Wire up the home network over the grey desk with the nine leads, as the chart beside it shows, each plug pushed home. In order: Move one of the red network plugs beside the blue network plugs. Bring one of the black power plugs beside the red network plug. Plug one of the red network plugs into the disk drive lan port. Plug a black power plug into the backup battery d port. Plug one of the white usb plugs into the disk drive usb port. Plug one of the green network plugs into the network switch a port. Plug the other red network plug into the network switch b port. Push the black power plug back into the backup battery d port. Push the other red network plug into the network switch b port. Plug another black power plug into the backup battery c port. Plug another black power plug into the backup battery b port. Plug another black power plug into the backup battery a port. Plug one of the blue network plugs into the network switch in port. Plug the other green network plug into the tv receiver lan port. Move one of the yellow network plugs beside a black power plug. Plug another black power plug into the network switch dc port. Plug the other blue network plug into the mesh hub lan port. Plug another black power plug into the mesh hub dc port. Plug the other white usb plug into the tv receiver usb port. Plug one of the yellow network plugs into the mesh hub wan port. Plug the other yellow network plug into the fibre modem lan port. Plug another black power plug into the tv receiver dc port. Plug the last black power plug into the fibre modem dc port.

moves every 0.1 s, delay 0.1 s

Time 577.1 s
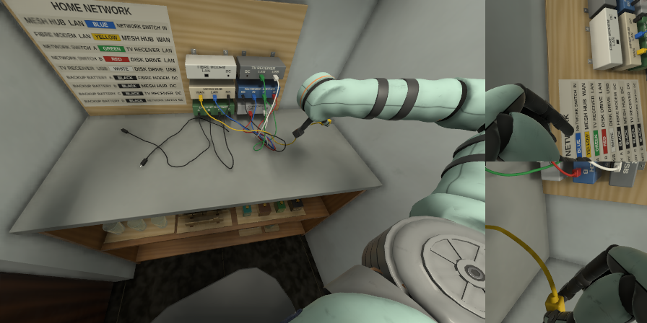C551 R567570354572568512484500599002t513527604i514547605m505537554e608527300 L429499342447581525457500410016t513481604i513441605m505464562e413507261 E475540

R481473507501482500500 L495475497505494511500
R488482504501488500500 L495482497504496508500
R494490502500494500500t501509497i501492497 L497490498502498504500
Rt501506499i500495499 L499496498
Rt501504499i500496499m500500501
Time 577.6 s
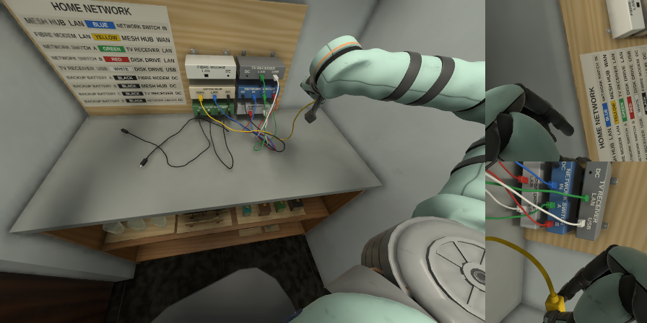C551 R558558359566568532456500590002t513527604i514547605m505538553e609525298 L426487341432569525465500406016t513481604i513441605m505464562e419502260 E475540

Rm500500502
Ri501494498
hold
R499499498
hold
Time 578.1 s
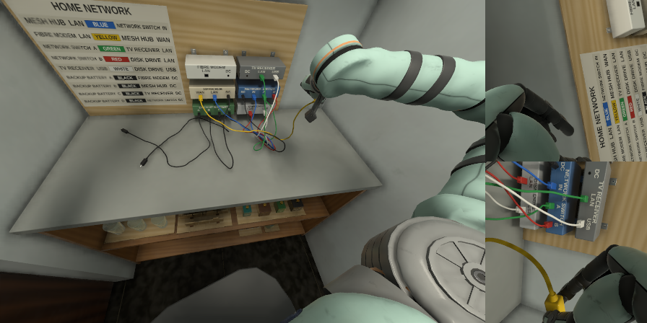C551 R558558359566568532456500590003t513527604i513547606m505538555e609525298 L426487341432568525465500406016t513481604i513441605m505464562e419501260 E475540

hold
R500498498
hold
hold
hold
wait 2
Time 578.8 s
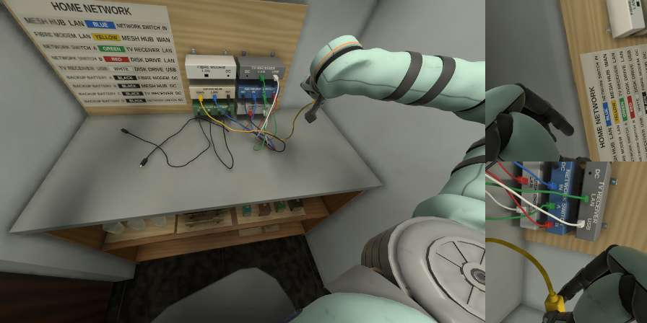C551 R558558359566568532456500590003t513527604i513547606m505538555e609525298 L426487341432568525465500406016t513481604i513441605m505464562e419501260 E475540

B505504506
B516511520
B527518533
B530521537
B526518532
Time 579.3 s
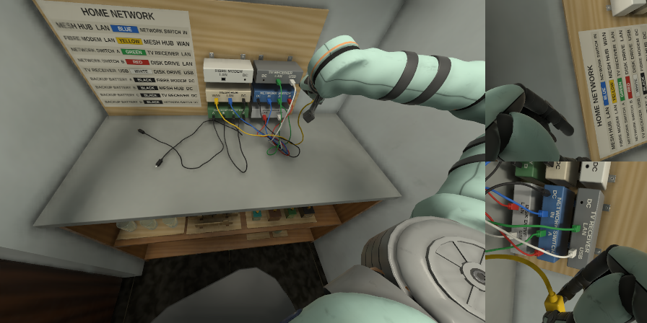C551 R557558359566568533456500590003t513527604i513547606m505538555e610525297 L425487341431568525466500406016t513481604i513441605m505464562e419502261 E475540

B515510518
hold
hold
hold
hold
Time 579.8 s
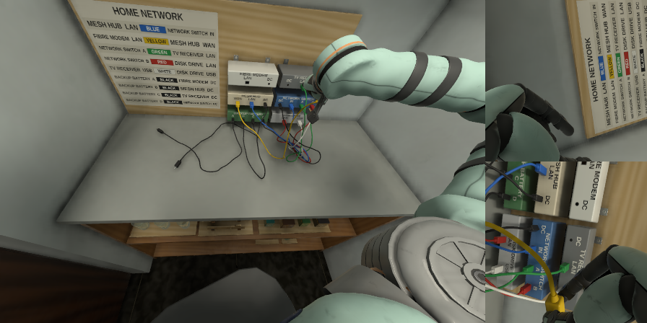C551 R559558358566568533456499590003t513527604i513547606m505538555e609525297 L427485340431568526465500406016t513481604i513441605m505464562e418501261 E475540

hold
hold
hold
hold
hold
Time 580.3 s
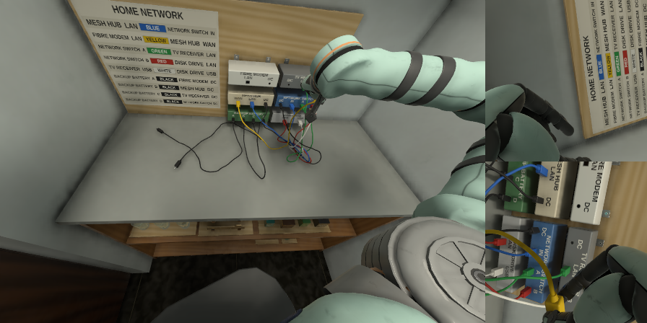C551 R559558358566568532456500590003t513527604i513547606m505538555e610525297 L426487341432569525465500406016t513481604i513441605m505464562e420501260 E475540

hold
hold
hold
hold
hold
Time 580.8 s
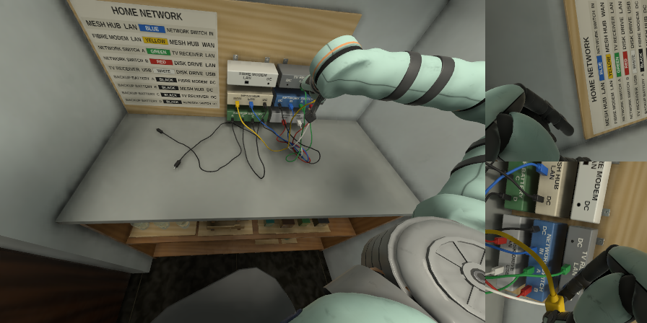C551 R558558359566568532456500590003t513527604i513547606m505538555e610525297 L426487341432569525465500406016t513481604i513441605m505464562e419501260 E475540

hold
hold
R496498500497498500500
R491498501494496501500
R487497502491494501500
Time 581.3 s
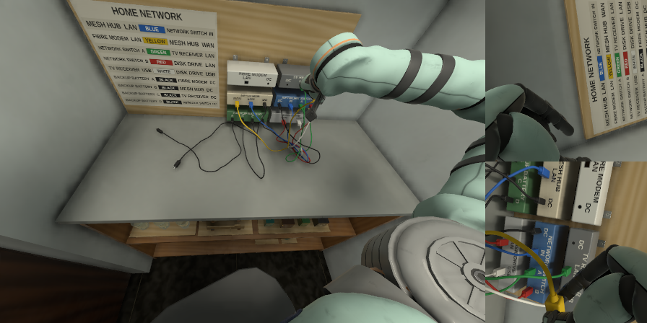C551 R557558359565569532454503589003t513527604i513547606m505538555e609525298 L426487341432568525465500406016t513481604i513441605m505464562e419501260 E475540

R485497504489492500500
R483497504487491499500
R481497504485491498500
R481497505485490497500t500506498m500499501
R481498505486489496500t500507498i501494498
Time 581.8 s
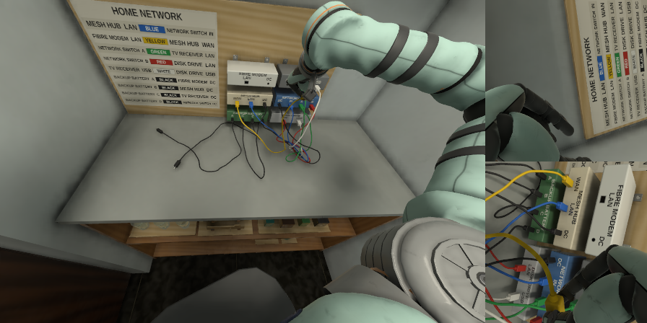C551 R548558362562575523441525577003t513527604i513547606m505537555e603525304 L426487341432568525465500406016t513481604i513441605m505464562e419501260 E475540

R481498504486488494500t500508498i501493498m500500499
R481498504487488492500t500509498i501492497
R480498504487488491500i502490496m500500498
R480498503488487490500t501510497i502489496m500501498
R480498503489487488500
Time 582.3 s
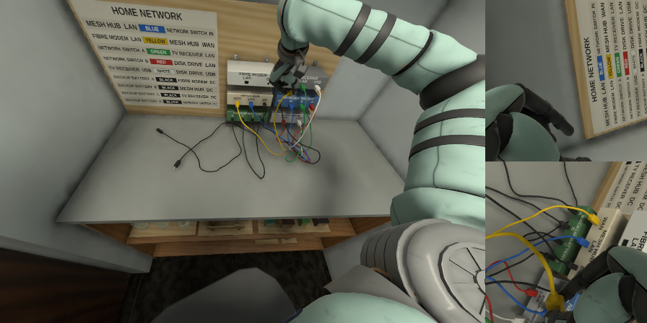C551 R538558365568571518432552552002t513528604i514547606m505537554e591525314 L426487341432568525465500406016t513481604i513441605m505464562e419501260 E475540

R480499503489487487500
R480498503491486486500
R481499503492485485500
R481500503493485484500
R481500503494484483500
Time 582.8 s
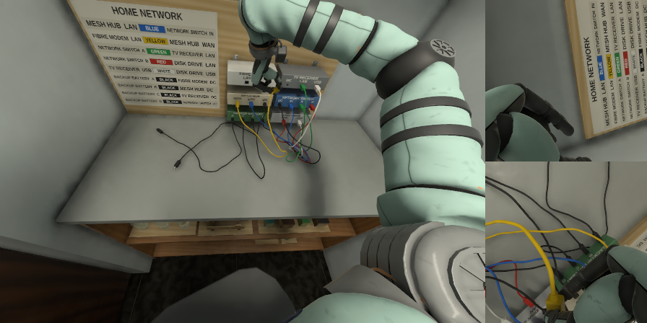C551 R528558368579555526440577521002t513528604i514548606m505538553e573524322 L426487341432568525465500406016t513481604i513441605m505464562e419501260 E475540

R482501502496484482500
R483503502497483482500
R483504503499482482500
R484504503500482482500
R485504502501482482500t501508497i501491497e479505502
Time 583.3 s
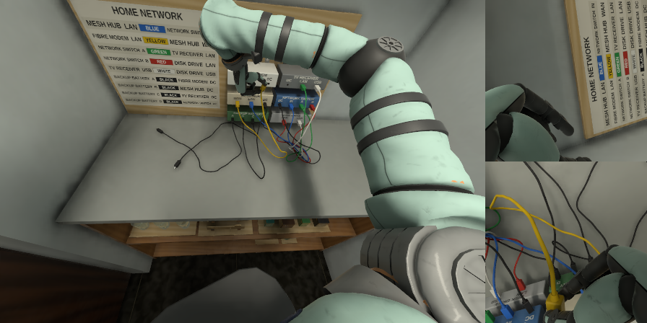C551 R518559371582529550467594500002t513528604i514548606m505538553e557526325 L426487341432568525465500406016t513481604i513441605m505464562e420501260 E475540

R485505503503482482500t501507498i501492498e483502500
R486506505504482483500t501508498i502491497e485506501
R488509507504483486500t501509497i502489496
R492512512503489491500t501510497
R496514516502495496500t501509497i501490496
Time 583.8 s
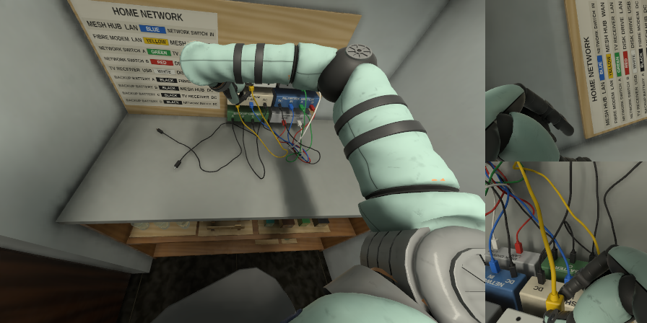C551 R510563376566502575498600499002t513528604i514548606m505538553e549529326 L426487341432569525465500406016t513481604i513441605m505464562e419501260 E475540

R499513516t501510497
R500510512i502489496
R500505505
Rt500508498i501491497
Rt500505498i500494498
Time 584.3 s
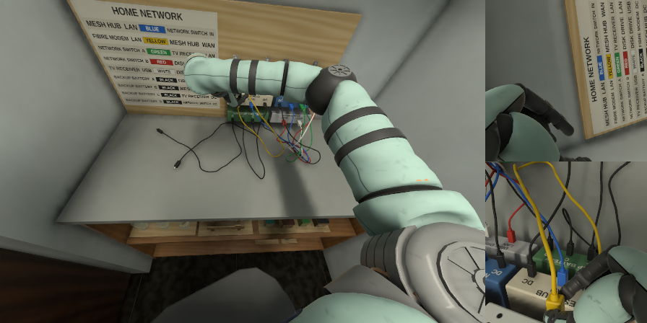C551 R509569383564500577500600500002t513528604i514548606m505538553e547537327 L426487341432569525465500406016t513481604i513441605m505464562e419501260 E475540

Rt500504499i500495499m500499501
Rm500499502
hold
Ri501494498m500500502
hold
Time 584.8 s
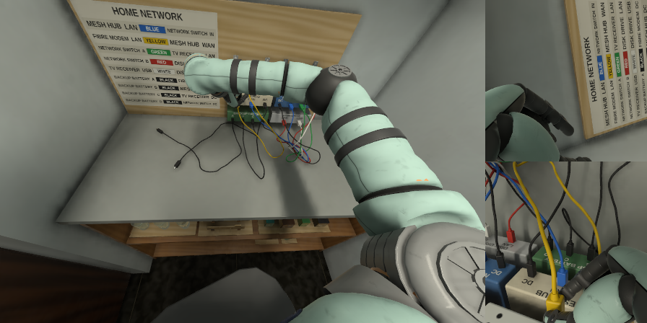C551 R509569383564500577500600500003t513528604i513548606m505537555e547538327 L426487341432569525465500406016t513481604i513441605m505464562e419501260 E475540

hold
hold
R499498504498502501500
R499498509497504503500
R499498510497504503500
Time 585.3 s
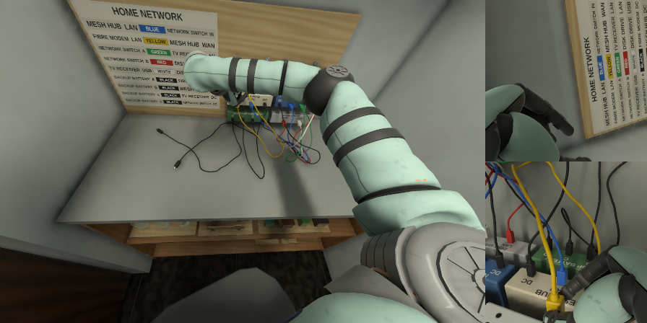C551 R509569385566502575499600498003t513527604i513548606m506537556e546538327 L426487341432568525465500406016t513481604i513441605m505464562e419501260 E475540

R498498509497503503500t500506498i501493498
R499498507498502502500t500507498i501492497m500500499
R500498505t501508498i502491497m500500498
R501498503t501505499i501494498
R500498502t501504499i501495499m500499500
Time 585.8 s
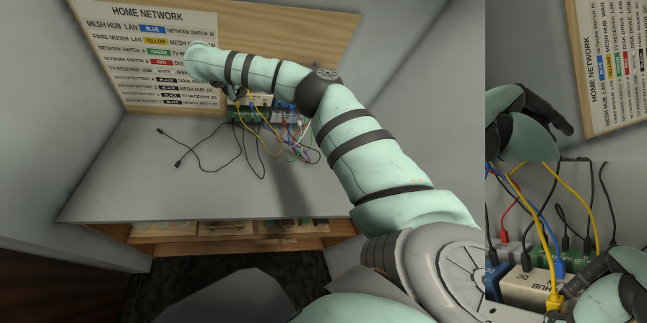C551 R509569390569508572495600494002t513528604i514548606m506537555e541539327 L426487341432569525465500406016t513481604i513441605m505464562e419501260 E475540

R500498501m500500501
R500498501
R500498501t500504499m500500501
R500498500
R500498500t500505499i501494498
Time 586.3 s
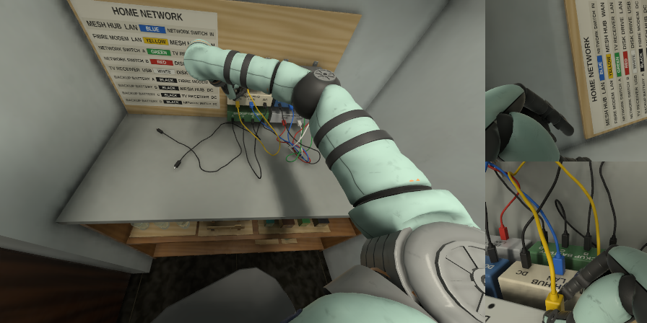C551 R508569391569508572495600494003t514527604i514548606m506537555e540540327 L426487341432569525465500406016t513481604i513441605m505464562e419501260 E475540

Rt500506498i501493497
Rt500507498i501492497m500500499
Rt500508498i501491497m500501498
Rt500509497
Rt501513496i502486495
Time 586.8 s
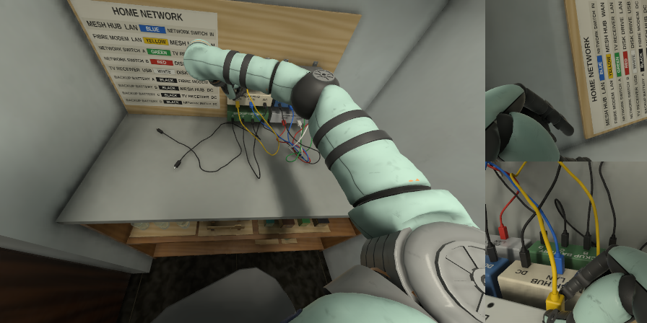C551 R508569392569508572495600495002t514528604i514548606m506538554e540540327 L426487341432569525465500406016t513481604i513441605m505464562e419501260 E475540

R502498500t502522491i504477489
R502498502t503528487i506471484
R501498502
R501499502t502528486i506470483m500500499
R501498503
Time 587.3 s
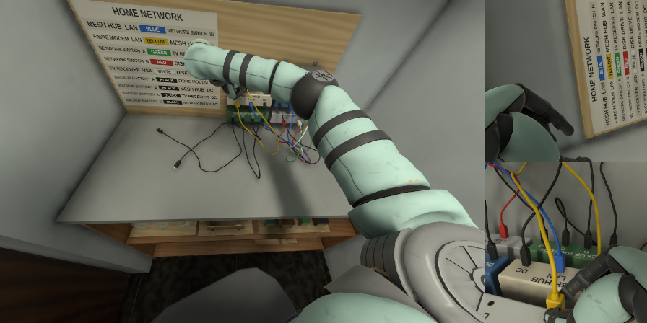C551 R508569393569508572495600495001t514529604i513547606m506538554e539540327 L426487341432569525465500406016t513481604i513441605m505464562e419501260 E475540

R501497503
R502498503
R502498504
hold
hold
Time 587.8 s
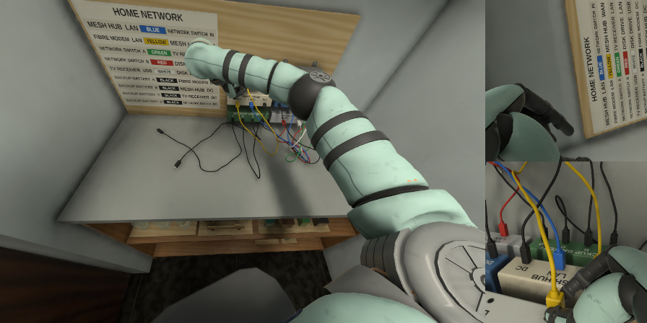C551 R508569394569508572495600494000t514530603i514548606m506538553e538541327 L426487341432568525465500406016t513481604i513441605m505464562e419502261 E475540

R501499504i506468481
R501499505t502528486
R502498505t502528485
R502498504i507467480
R502498504
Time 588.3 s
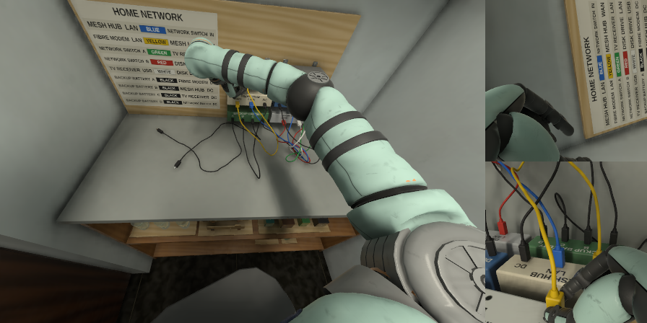C551 R508569395569508572495600494000t515530603i514548606m506538553e537541327 L426487341432569525465500406016t513481604i513441605m505464562e419502261 E475540

R502498505
hold
hold
R502498502
R502498499
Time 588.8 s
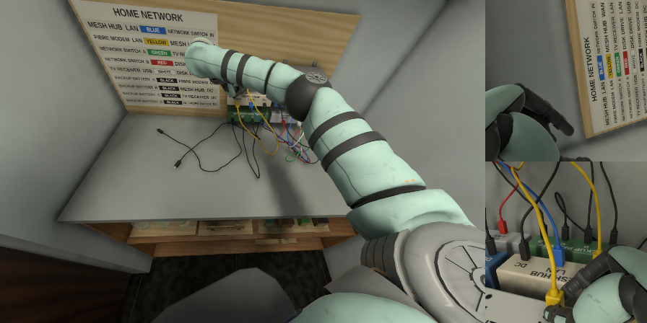C551 R508569396569508572495600494000t516531603i514548606m506538553e536541327 L426487341432569525465500406016t513481604i513441605m505464562e419502261 E475540

R501498497
R501497495
hold
Rt503526488i506469483
Rt502519492i505476488m500500499
